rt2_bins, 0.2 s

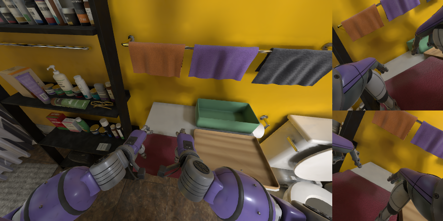R 418 0 76, 30 15 -94, 95 0 31, 96, tips 15 -13 123, 24 106 124, 7 106 125, -10 40 66. L 414 140 71, 36 -14 -92, -93 -1 -37, 96, tips 15 13 123, 24 -102 126, 6 -106 125, -10 -40 66. Base. Head 9 45. Camera 174 13 534, 70 11 -70, 16 -99 0

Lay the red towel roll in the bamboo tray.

0 137 132 126 131 144 130 0 128 128 128 128 128 128 128 128 128 128 128 128 139 123 127 123 150 126 0 128 128 128 128 128 128 128 128 128 128 128 128 128 128 128 128 128
